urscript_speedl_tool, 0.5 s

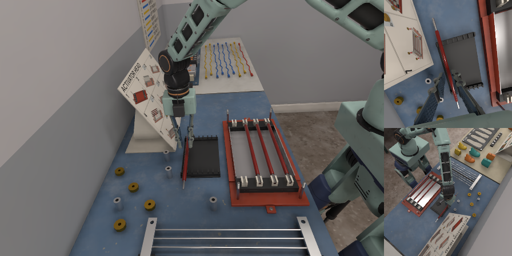R -63 491 623, 1 100 -1, 100 -1 -5, 21. Base. Camera 564, -5 57 82, 100 8 0

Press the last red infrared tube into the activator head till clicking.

speedl(in_tool([0.003, -0.001, 0.029, 0.00, 0.00, 0.00]), a=5)
rq_move(217)
set_base([0.000, 0.000, 0.000])
